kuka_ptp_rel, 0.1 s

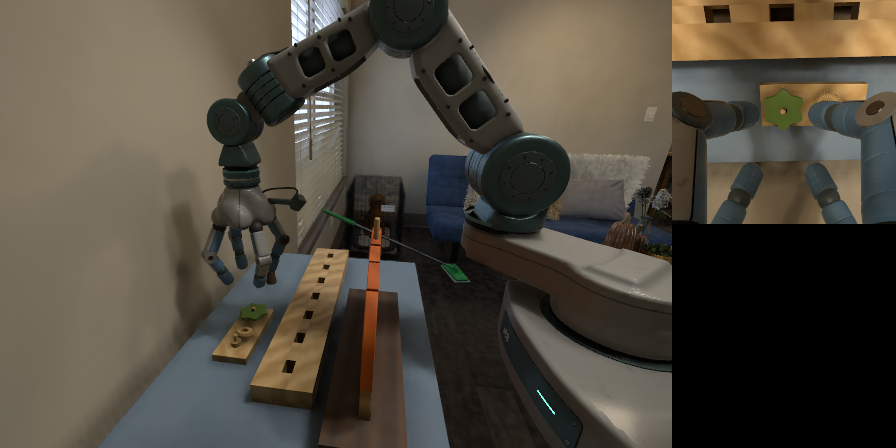R joints 53 -50 33 94 0 54 -43, 581 -148 119, -1 0 -100, 75 66 0, 62, tips 0 -40 157, 40 0 158, 0 41 158, -41 0 158. Torso joints 588. Base. Camera 374 371 405, 9 -94 -34, -100 -10 1

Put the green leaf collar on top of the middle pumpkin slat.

PTP_REL {A1 -0.12, A2 0.12, A3 1.51, A4 0.37, A5 0.02, A6 -1.89, A7 -0.01}
GRIP(61.9)
